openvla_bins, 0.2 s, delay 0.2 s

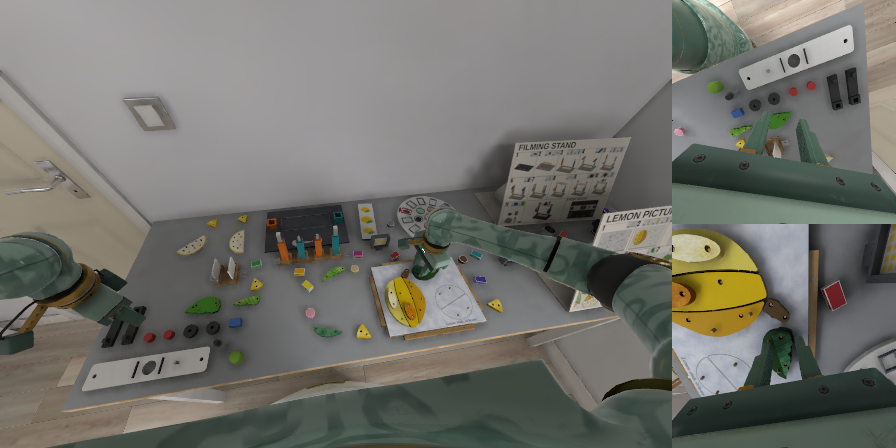R 264 135 701, 1 64 77, -28 -73 62, 31. L -429 188 465, 0 65 76, -91 -31 27, 37. Base. Head -8 50. Camera 668, 0 -64 -77

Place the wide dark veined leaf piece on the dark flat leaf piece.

128 125 124 128 128 128 87 166 132 135 128 149 153 86 128 128 128 128 128
